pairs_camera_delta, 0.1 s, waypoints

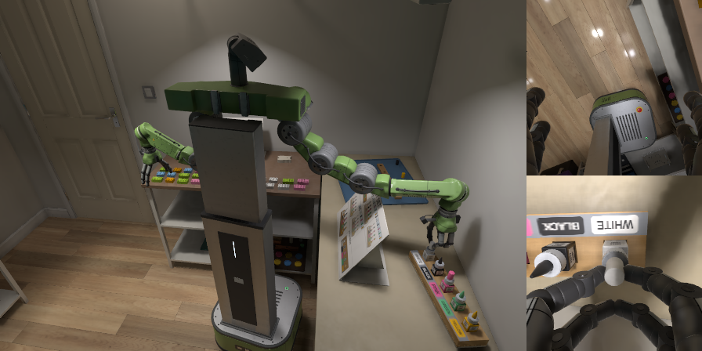R 683 266 1262, 6 85 53, -1 -53 85, 11, tips 18 -13 145, 18 14 145, -18 5 143, -18 -5 143. L -553 4 1682, 5 84 54, 61 -46 65, 126, tips 18 74 147, 18 -74 147, -18 -74 147, -18 74 147. Base. Camera 1061, -5 -84 -54

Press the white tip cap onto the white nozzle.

R: position x=-1 y=+1 z=+3 rotation rx=+0.8 ry=-0.1 rz=+0.2 grip=-11 thumb thumb_x=+0 thumb_y=-1 thumb_z=+0 index index_x=+0 index_y=+0 index_z=+1 middle middle_x=+0 middle_y=+1 middle_z=+0 ring ring_x=+0 ring_y=-1 ring_z=+0 | L: position x=+2 y=-1 z=-1 rotation rx=+0.0 ry=+0.0 rz=+0.1 | base forward=+1 left=+0 turn_left=+0.0
